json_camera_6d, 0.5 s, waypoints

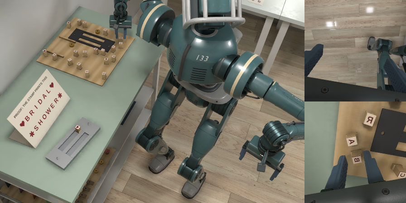R -164 -344 2010, -5 62 79, -100 -3 -5, 30. L 359 222 1311, -5 61 79, -78 -52 35, 110. Base. Camera 1456, 5 -61 -79
{"right": {"position": [-0.164, -0.344, 2.010], "rotation": [0.008, 0.788, -0.616, -0.999, -0.027, -0.048], "gripper": 0.030}, "left": {"position": [0.359, 0.222, 1.311], "rotation": [-0.626, 0.598, -0.501, -0.778, -0.520, 0.352], "gripper": 0.110}, "base": [0.000, 0.000, 0.000]}

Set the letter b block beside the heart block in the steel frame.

{"right": {"position": [-0.165, -0.339, 2.029], "rotation": [0.001, 0.785, -0.619, -0.999, -0.030, -0.039], "gripper": 0.030}, "left": {"position": [0.360, 0.222, 1.312], "rotation": [-0.626, 0.598, -0.501, -0.778, -0.520, 0.352], "gripper": 0.110}, "base": [0.000, 0.000, 0.000]}
